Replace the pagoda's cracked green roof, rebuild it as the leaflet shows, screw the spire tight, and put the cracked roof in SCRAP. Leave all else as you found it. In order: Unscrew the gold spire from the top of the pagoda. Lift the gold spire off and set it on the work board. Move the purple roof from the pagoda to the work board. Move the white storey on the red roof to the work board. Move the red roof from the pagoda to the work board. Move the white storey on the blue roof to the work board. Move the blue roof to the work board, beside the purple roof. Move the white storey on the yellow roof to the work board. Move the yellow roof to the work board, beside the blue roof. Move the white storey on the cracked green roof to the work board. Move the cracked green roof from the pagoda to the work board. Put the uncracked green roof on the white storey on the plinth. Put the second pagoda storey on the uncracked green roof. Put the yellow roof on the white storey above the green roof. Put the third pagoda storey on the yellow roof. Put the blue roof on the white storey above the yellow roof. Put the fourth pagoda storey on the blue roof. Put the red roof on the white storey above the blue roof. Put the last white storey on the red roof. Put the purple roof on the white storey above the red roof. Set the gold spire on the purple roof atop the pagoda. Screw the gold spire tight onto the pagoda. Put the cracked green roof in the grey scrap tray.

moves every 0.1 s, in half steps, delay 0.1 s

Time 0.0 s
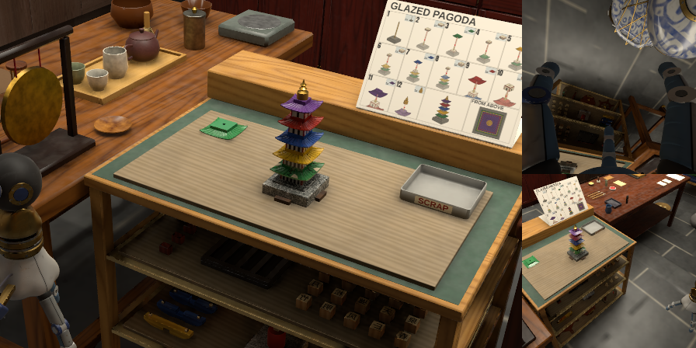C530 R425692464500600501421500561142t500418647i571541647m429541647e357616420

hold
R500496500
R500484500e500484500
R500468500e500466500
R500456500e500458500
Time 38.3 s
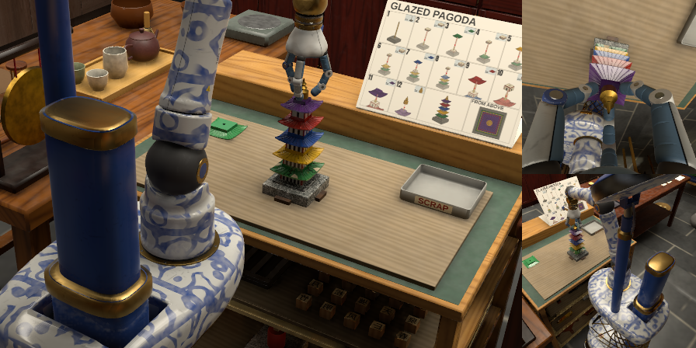C530 R531676650500600500547500412035t500474646i522513646m478513646e483596587

R498500499500594497500
R500498500500570500500
R500498500500538500500
R500500500500512500500
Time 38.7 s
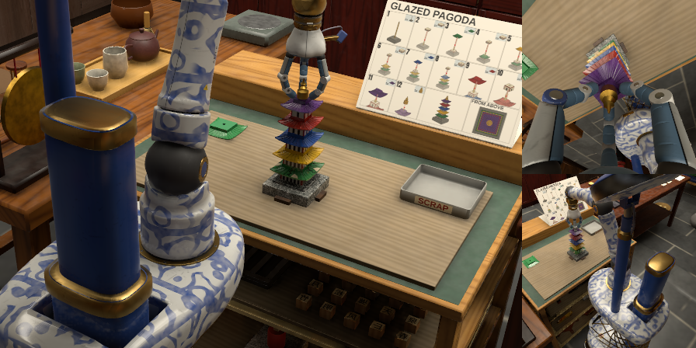C530 R531676650500600500489500401035t500474646i522513646m478513646e482596588

hold
hold
Rt500502500i499499500m502499500
Rt500505500i497498500m504498500
hold
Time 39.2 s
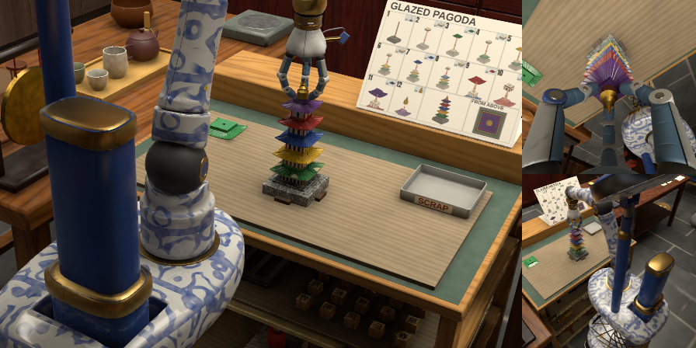C530 R531676650500600500483500401034t500475646i522513646m479512646e481596588

Rt500505500i497498500m504498500
Rt500505500i496498500m504498500
Rt500505500m504498500
Rt500499500i496498500m504498500
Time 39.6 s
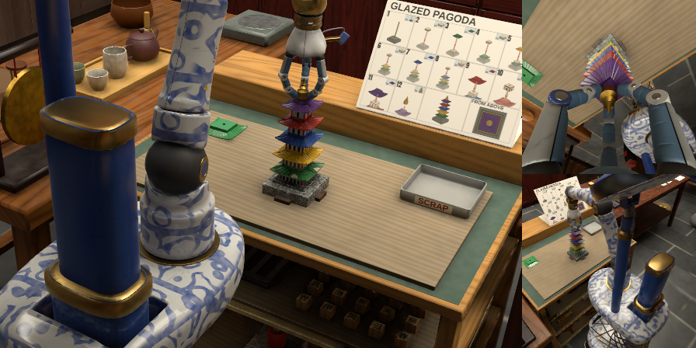C530 R531676650500600500484500401024t500480647i518510646m483510646e481596588

Ri496498500m499500500
Rt500505498i496498498m504497498
Rt500513495i490494494m511494494
Rt500515494i487492492m515492492
Rt500513495i487492493
R501498498500496500500
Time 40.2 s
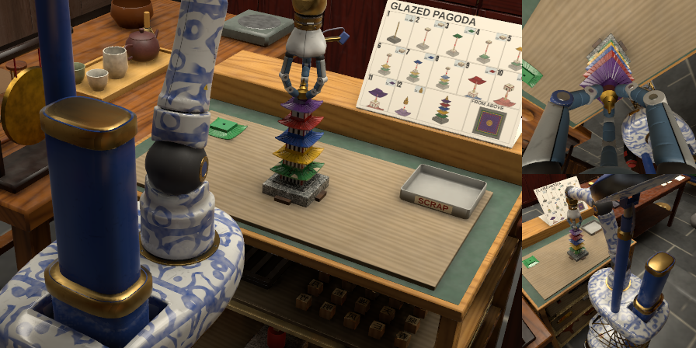C530 R531676650500600500484500401020t500482646i516509646m485509646e481596588

R501498498500474500500t500513494i486492492m514492492
R500498497500446500500t500514493i484491491m517491491
R500498497500416500500t500515493i483489490m518491490
R501498498500394500500t500516492i482488489m520491488
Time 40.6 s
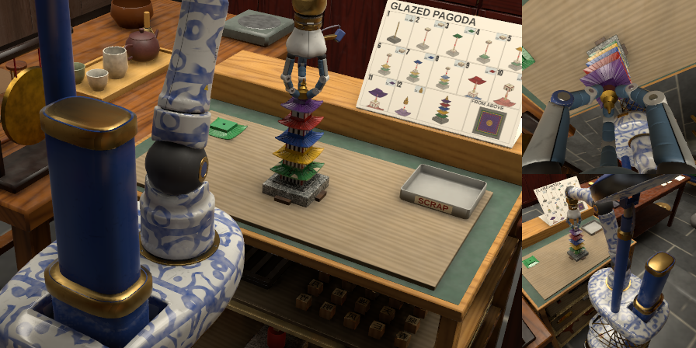C530 R531676650500600500522500403019t500482646i515510646m485508646e482596587

R501498498500384500500
R501498498500384500500
R500498500499384502500t500516492
R500498500499384502500
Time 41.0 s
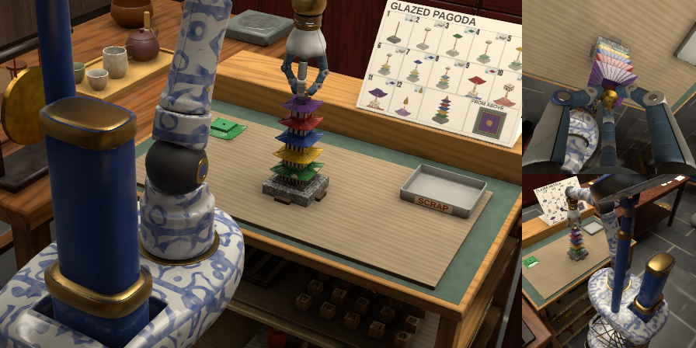C530 R531676650500600500589500455019t500483646i515510646m485508646e484596586

R500498500502384501500
R500498500502384501500
R500498500500384500500m521492489
R500498500500382500500
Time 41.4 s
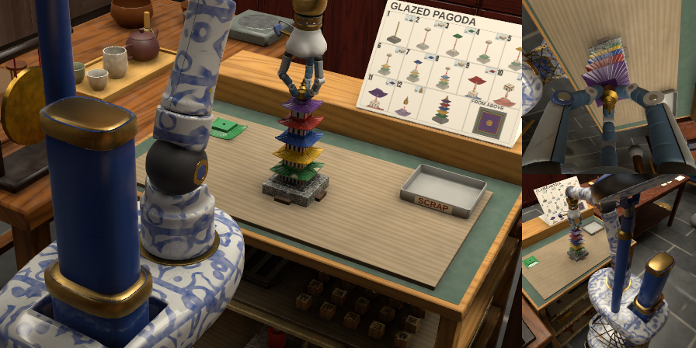C530 R531676650500600500591500541019t500483646i515510646m485508646e486595584

R500498500499382502500
R500498500499384502500
R500498500500384500500
R500498500500384500500
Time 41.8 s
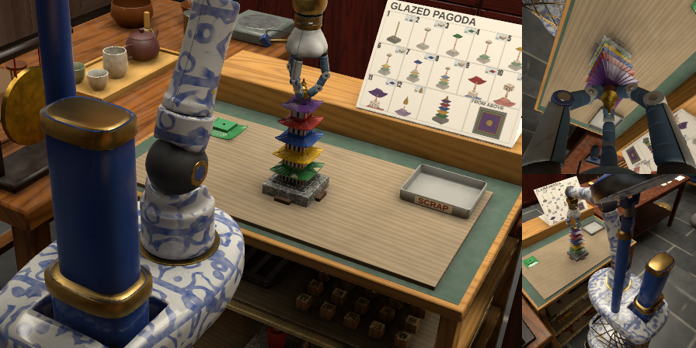C530 R531676650500600500525500597019t500483646i515510646m485508646e488596583

R499498502499384502500
R499498502499384502500
R498498499502384501500i483487489m521493488
R498498499502384501500
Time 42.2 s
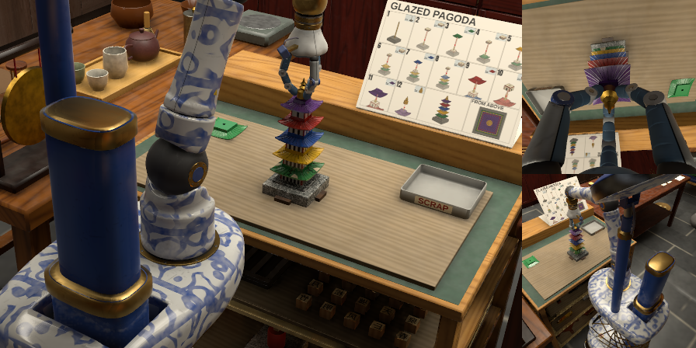C530 R531676650500600500441500581019t500483646i515510646m485508646e490596582

R498498499499384502500
R498498499499384502500
R498498499500384500500
R498498499500386500500e515500489
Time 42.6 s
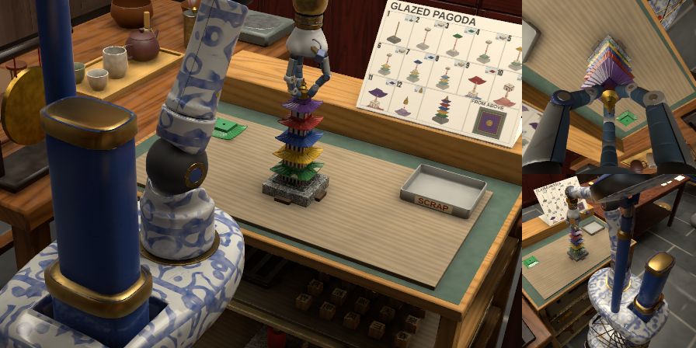C530 R531676651500600500400500505019t500483646i515509646m486509646e492596581

R498498499500404500500
R500498497500430500500
R500498497500462500500
hold
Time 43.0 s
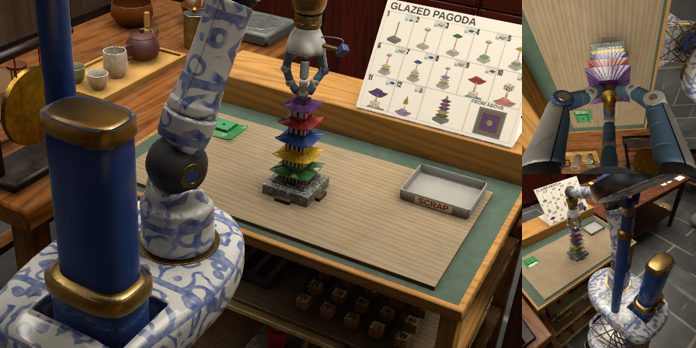C530 R531676651500600500411501454019t500483646i515509646m486509646e494596580

hold
Rt500512494i486491492m516494492
Rt500504498i495497498m506498498
Rt500499500i501500500m499500500
Rt500499500i501500500m499501500
Rt500499500i502501500m499501500
Rt500498500i502501500m499501500
Rt500494500i505503500m496503500
Ri504502500m495504499
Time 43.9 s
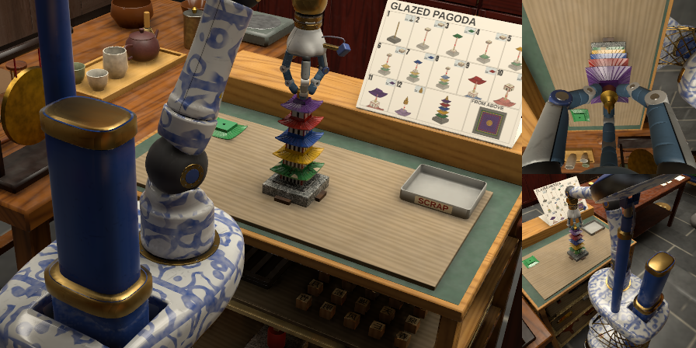C530 R531675650500600500412500453025t500479647i518511646m482510647e494596580

Rm495503500
Rm497501500
R500500500500504500500
R500500500500526500500
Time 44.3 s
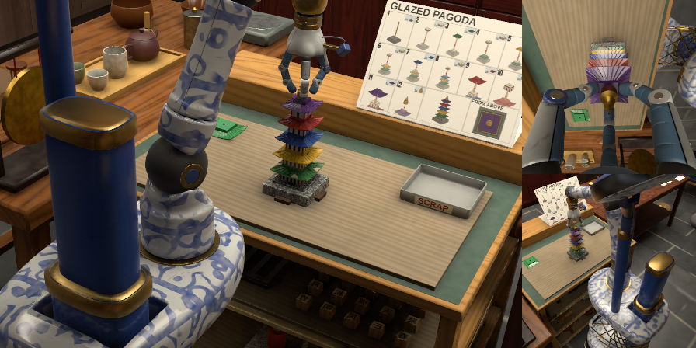C530 R531675650500600500412500453035t500474647i521513646m478513646e494596580

R500500500500554500500
R500498500500584500500i501500501
R500498500500606500500
R500500500500614500500i501500500
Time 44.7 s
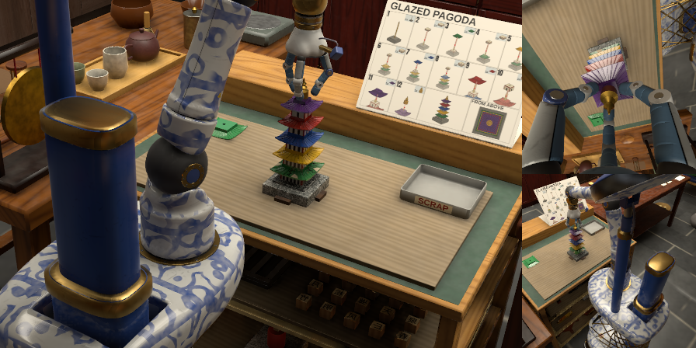C530 R531675650500600500400500501035t500474647i522513647m478512646e492596580

R500500500498616499500
R500500500498616499500
R500500500500616500500
R500500500500616500500
